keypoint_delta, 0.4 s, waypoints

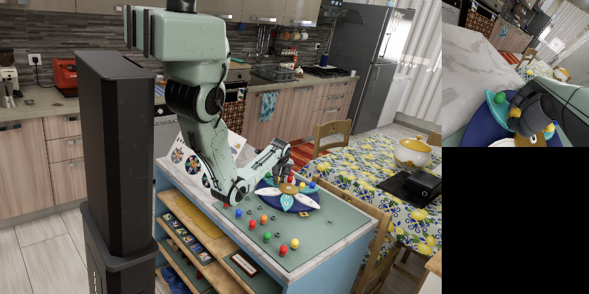R 349 753 1291, 2 100 4, 51 -5 86, 12, tips 20 39 148, 31 70 150, 8 70 150, -13 52 68. Base. Camera 812, 5 43 90, 99 -11 0

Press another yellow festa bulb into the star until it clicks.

R499519499506500510494501490t502518494i498490497m500492497r500499500
